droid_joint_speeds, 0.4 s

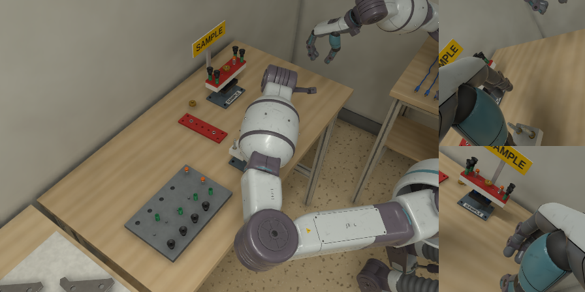R joints 132 47 -68 118 74 -94 59, 690 -115 239, 0 0 -100, 99 15 0, 28, tips 21 34 153, 34 82 155, 9 82 154. L joints -33 116 88 120 94 -60 18, 672 175 198, 6 -4 -100, -74 66 -7, 119, tips 22 13 152, 34 -130 154, 9 -130 155. Torso joints 284. Camera 92 997 1123, 47 -47 -75, -71 -71 0

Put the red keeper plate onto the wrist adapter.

[0.01, 0.00, 0.00, -0.01, 0.00, 0.00, 0.00, 0.76, 0.000, 0.000, 0.000, 0.000, 0.000, 0.000, 0.000, 0.000, 0.000, -0.12, 0.10, 0.01, -0.43, 0.36, 0.02, -0.78, 0.22, -0.001, -0.039, 0.001, 0.000, 0.036, 0.002, 0.000, 0.034, -0.001, -0.003]
